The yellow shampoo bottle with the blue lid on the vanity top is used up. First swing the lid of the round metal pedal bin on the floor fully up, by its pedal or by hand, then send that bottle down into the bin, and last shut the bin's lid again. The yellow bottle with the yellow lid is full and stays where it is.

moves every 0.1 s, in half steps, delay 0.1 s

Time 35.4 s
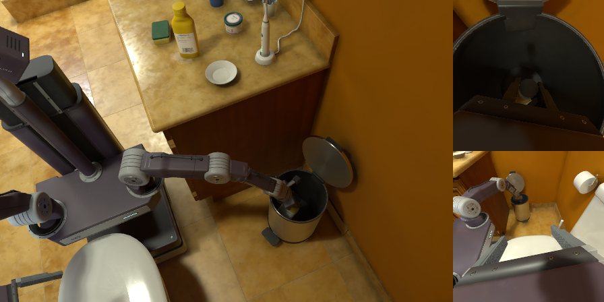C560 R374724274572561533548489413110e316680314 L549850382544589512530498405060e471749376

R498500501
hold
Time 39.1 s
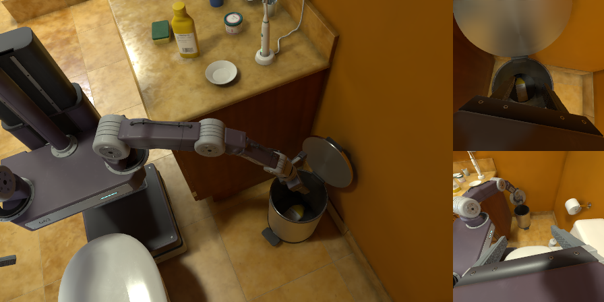C560 R374675274572561533548489413110e316631314 L549801382544589512530498405068e471699376

L521450529515520494500
L527440535519526492500
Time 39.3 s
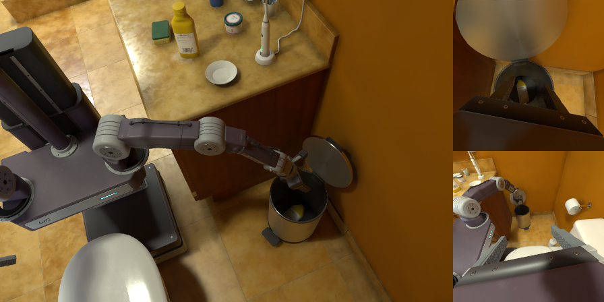C560 R374675274572561533548489413110e316631314 L551797385547587513524502403045e471695377

L529434538522528489500
L529434538521528488500
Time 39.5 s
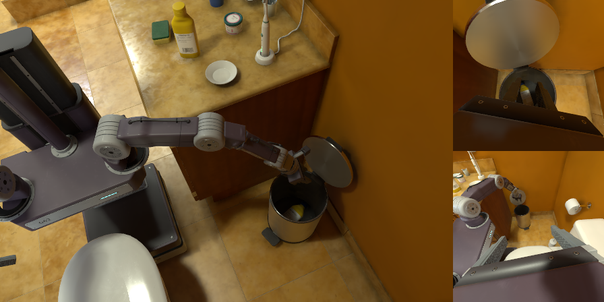C560 R374675274572561533548489413110e316631314 L553792388549586514517507402038e471693378

L528434539521528488500
L527434538519530489500
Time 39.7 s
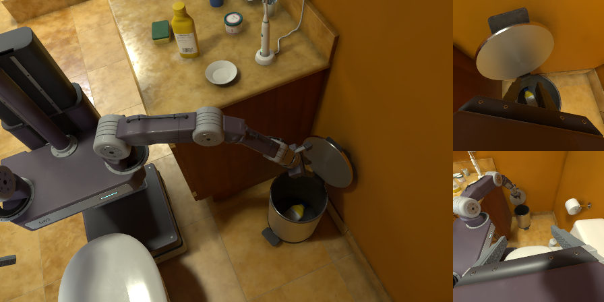C560 R374675274572561533548489413110e316631314 L557786392554582515507514401038e470689380

L525436536517532486500
L524438537514532485500
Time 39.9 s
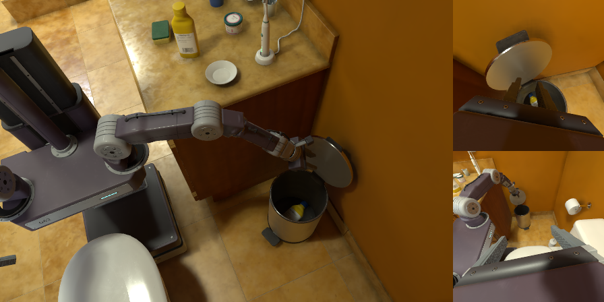C560 R374675274572561533548489413110e316631314 L560777396561578514494522403038e469683384

L520440535513532484500
L519438533513532484500
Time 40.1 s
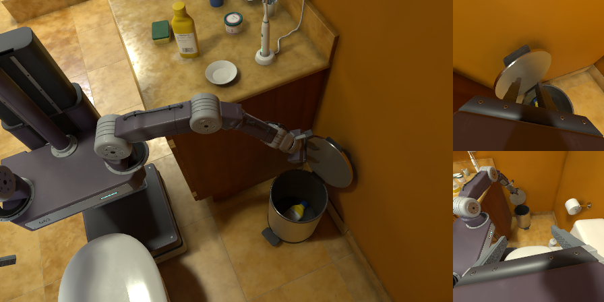C560 R374675274572561533548489413110e316631314 L562771400566574511484528405038e468679388

L515438536514530485500
L512440538512528486500
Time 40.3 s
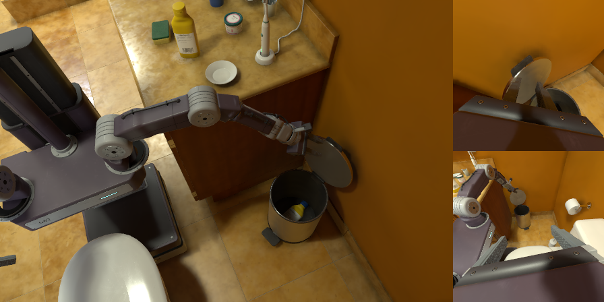C560 R374675274572561533548489413110e316631314 L565765404572570506475534409038e467676392

L505452535506524488500
L499468530503520490500
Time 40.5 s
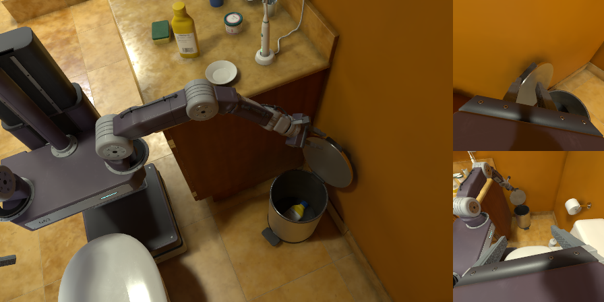C560 R374675274572561533548489413110e316631314 L566759408575566502468539414038e465675396

L498484518
hold
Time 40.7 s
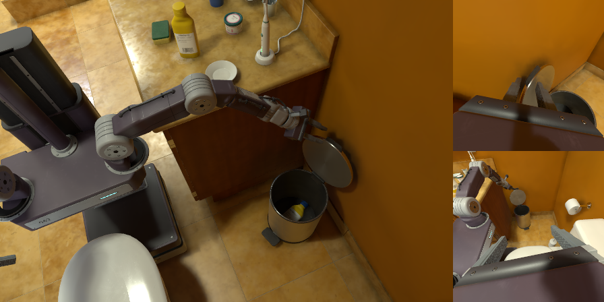C560 R374675274572561533548489413110e316631314 L565757411577564498463540416038e464674398

R499498498 L500496500499500498500
hold
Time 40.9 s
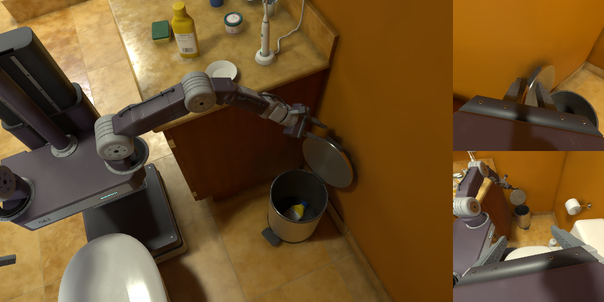C560 R374675274572561533548489413110e316631314 L566756411577564497463541416038e464674398

hold
hold
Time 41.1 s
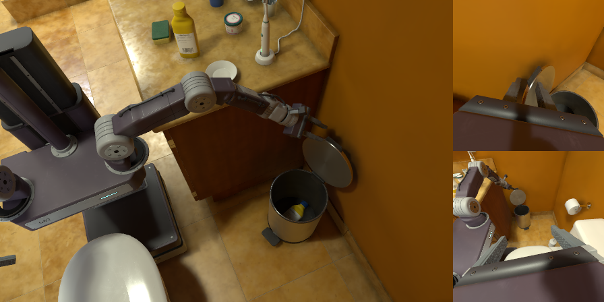C560 R374674274572561533548489413110e316631314 L566756411577564497463540416038e464674398

L514512500
L528524498500500500488
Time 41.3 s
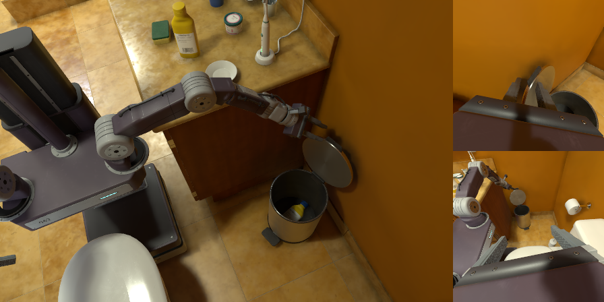C560 R374674274572561533548489413110e316631314 L566756411577563497463540416038e465676398

L535530497
L533524499
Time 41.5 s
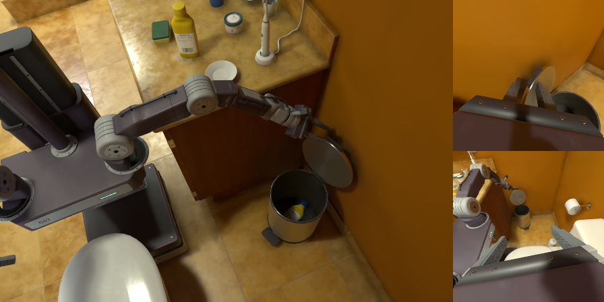C560 R374674274572561533548489413110e316631314 L568759411577564497463540416038e466679398

L529520499
L520514498502502499500
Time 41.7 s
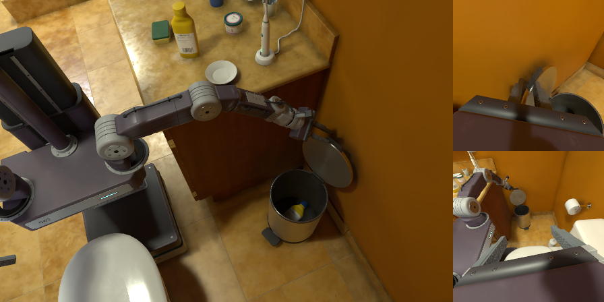C560 R374674274572561533548489413110e316631314 L573763410577564497463540416026e467688398

L498506487503508500500
L473500472505514504500
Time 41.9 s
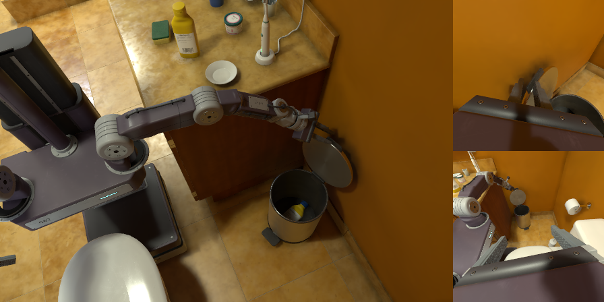C560 R374674274572561533548489413110e316631314 L574764410577564496462540417026e468690398

L446500455507524507500
L428506440510532510500
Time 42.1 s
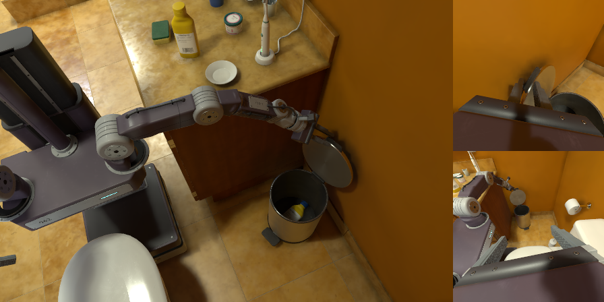C560 R374674274572561533548489413110e316631314 L571765407575566493456542420026e467684397

L417516431510534507500
L412526428509536506500
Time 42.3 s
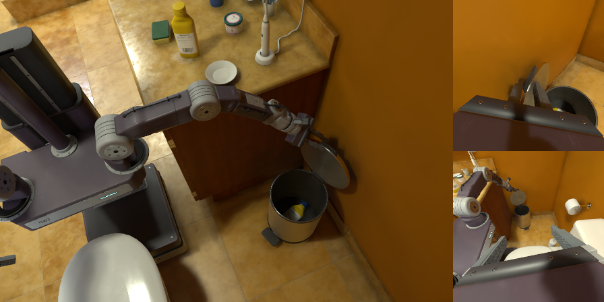C560 R374674274572561533548489413110e316631314 L563765400572568487446543428026e466678396

L412538430508536504500
L414546431508536501500
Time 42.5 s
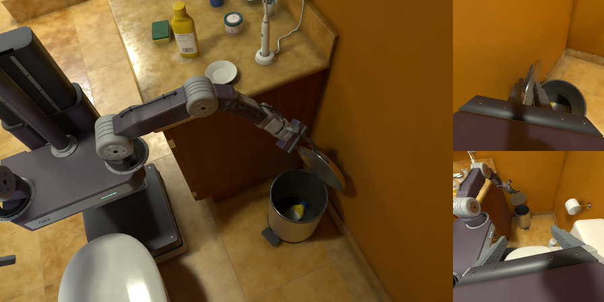C560 R374674274572561533548489413110e316631314 L557767395570569482439544434026e465675396

L418554433509534499500
L423560437511534495500
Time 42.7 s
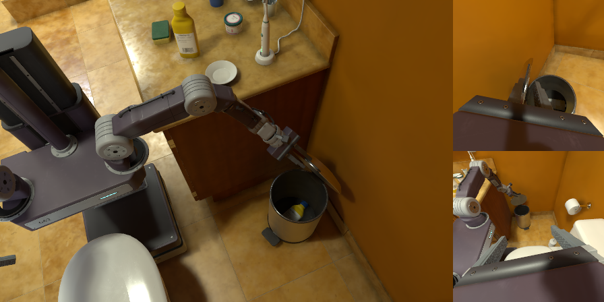C560 R374674274572561533548489413110e316631314 L546774386566570474430547446026e465674394

L428566443513534494500
L434572449514534492500
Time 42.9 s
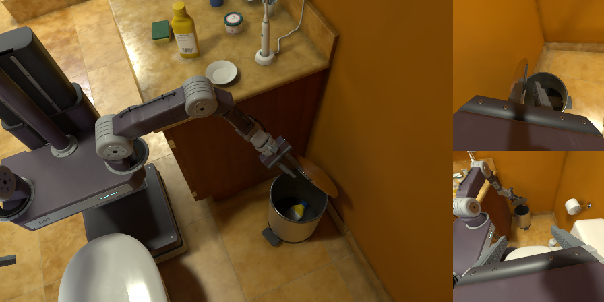C560 R374674274572561533548489413110e316631314 L539780379564570470425550457026e466677393

L443574454516534488500
L450576460518532487500
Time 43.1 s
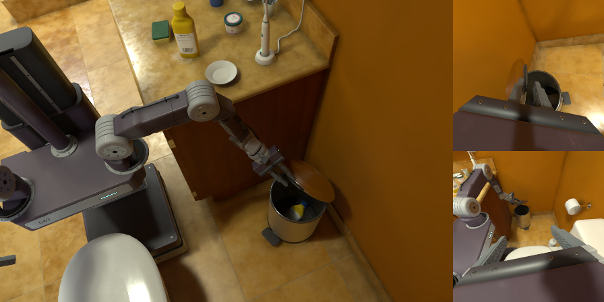C560 R374674274572561533548489413110e316631314 L533788374563570466422555469026e468682393

L457576467518528485500
L463576472520528483500
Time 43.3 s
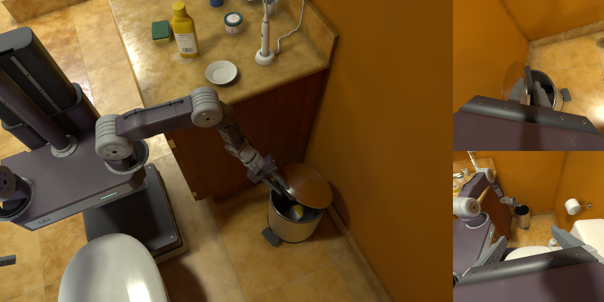C560 R374674274572561533548489413110e316631314 L529794371562570464422559479026e469686392

L469576478522526482500
L476576480522526482500
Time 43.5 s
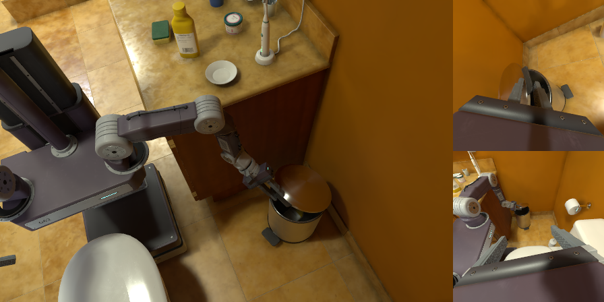C560 R374674274572561533548489413110e316631314 L524805367563568462425566495026e470698390

L480574485521524481500
L485572489521522481500
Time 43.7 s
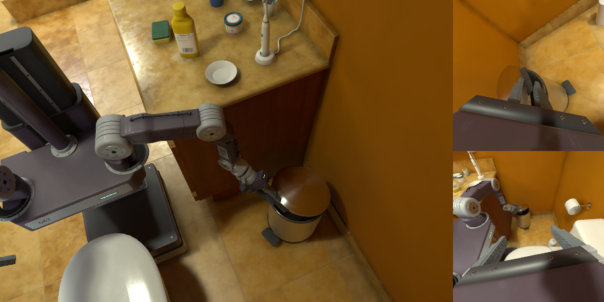C560 R374674274572561533548489413110e316631314 L522811365563567462428569504026e469702390

L489568491521520481500
L492560496519518482500
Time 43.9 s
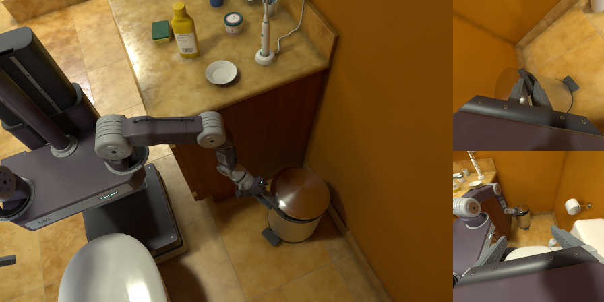C560 R374674274572561533548489413110e316631314 L521821364565565462436574517026e467715389

L494544499514512485500
L497528500510508490500
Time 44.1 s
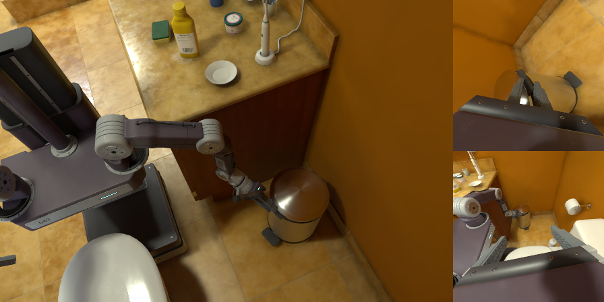C560 R374674274572561533548489413110e316631314 L520827363567564462442577526026e465722388

L497512500
hold
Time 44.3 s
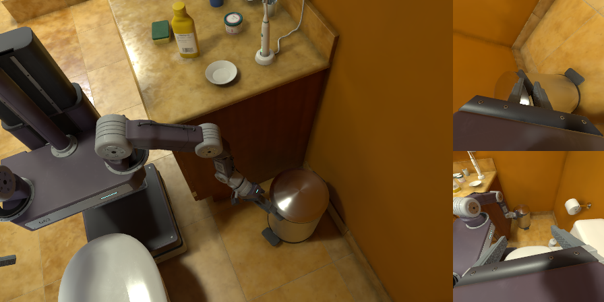C560 R374674274572561533548489413110e316631314 L520830363568563462445578530026e464724388

hold
L500498500
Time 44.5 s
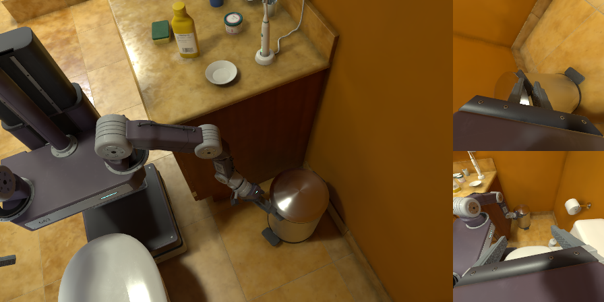C560 R374674274572561533548489413110e316631314 L520830363568563462445578530026e464724388

hold
L498498501503500500524
L497496502504498502500
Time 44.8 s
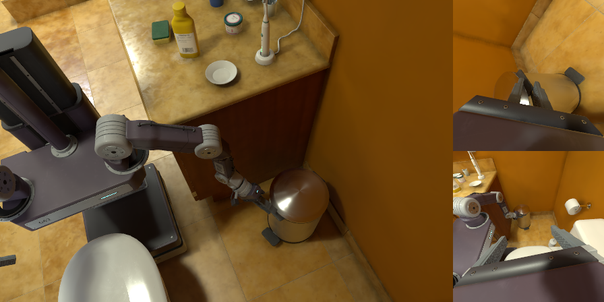C560 R374674274572561533548489413110e316631314 L520830363568563462445578530026e464724388

L495496503505496504500
L494494502505496504500
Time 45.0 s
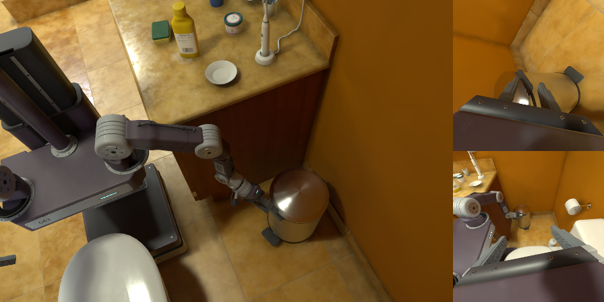C560 R374674274572561533548489413110e316631314 L520830364567564464444576531050e465723387

L487486506505498504500
L473474514506498505500
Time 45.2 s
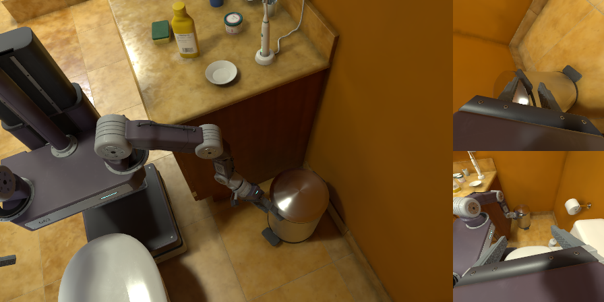C560 R374674274572561533548489413110e316631314 L519829364567566466442575532050e466721386

L462454522506496508500
L451434527508496511500
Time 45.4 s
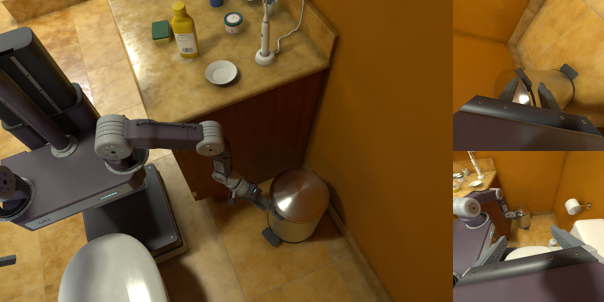C560 R374674274572561533548489413110e316631314 L516826366566568468440573533050e467718387

L451430527508496511500
L461440521507496510500
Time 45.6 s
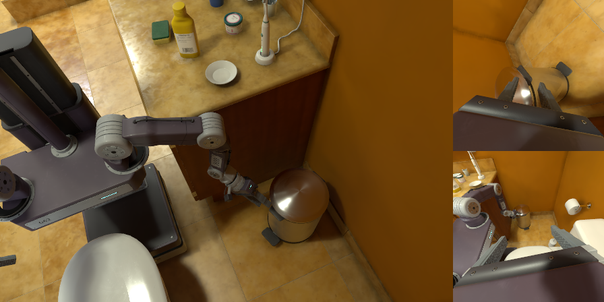C560 R374674274572561533548489413110e316631314 L510819369563572471436569534050e469709388

L476460512505498507500
L489482505
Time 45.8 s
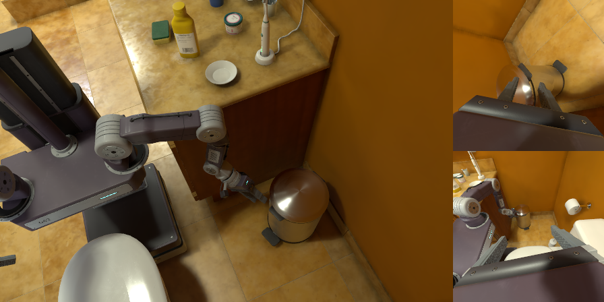C560 R374674274572561533548489413110e316631314 L506813371561575474433566535050e470698389

L497494502
hold
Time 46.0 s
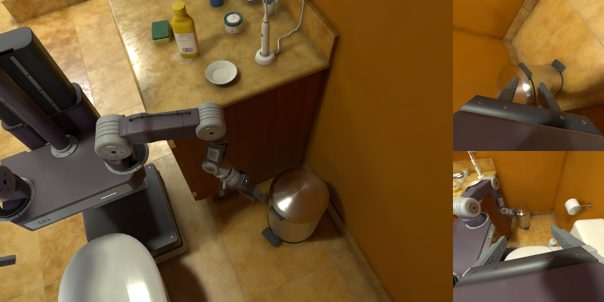C560 R374674274572561533548489413110e316631314 L506812371561575474433566535050e470698389

hold
hold
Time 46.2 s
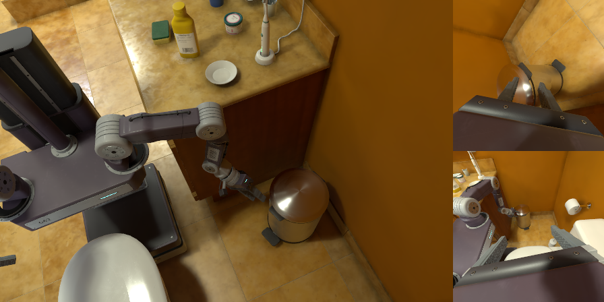C560 R374674274572561533548489413110e316631314 L506812371561575474433566535050e470697389

hold
hold
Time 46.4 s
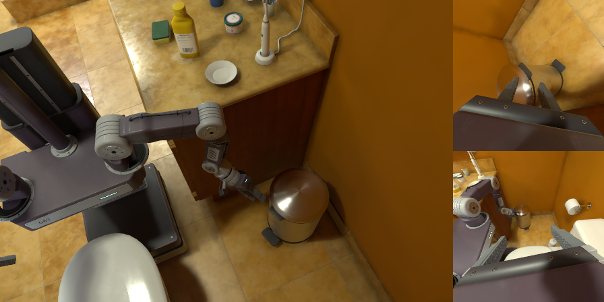C560 R374674274572561533548489413110e316631314 L506812371561575474433566535050e470697389

hold
hold
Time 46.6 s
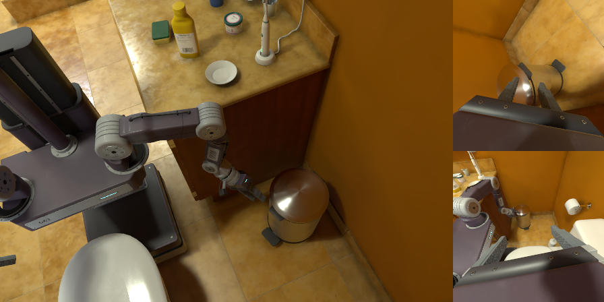C560 R374674274572561533548489413110e316631314 L506812371561575474433566535050e470697390

hold
hold
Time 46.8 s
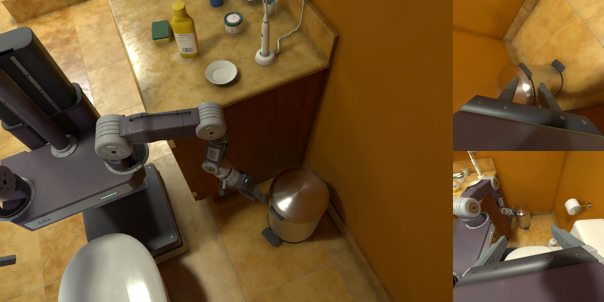C560 R374674274572561533548489413110e316631314 L506812371561575474433566535050e470697390

done
